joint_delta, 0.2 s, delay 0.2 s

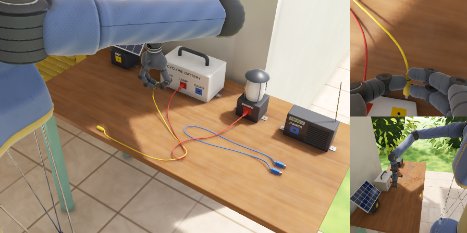R joints 81 25 -105 95 -69 -12 57, 742 -48 59, 4 3 -100, -21 98 2, 2, tips 0 -15 160, 15 8 162, -15 12 161. Torso joints 851. Base. Camera -352 -987 1068, 62 47 -63, 61 -79 2

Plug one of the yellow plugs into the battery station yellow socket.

R491482497461500488565498t500526481i500476483m500478486 B500500500
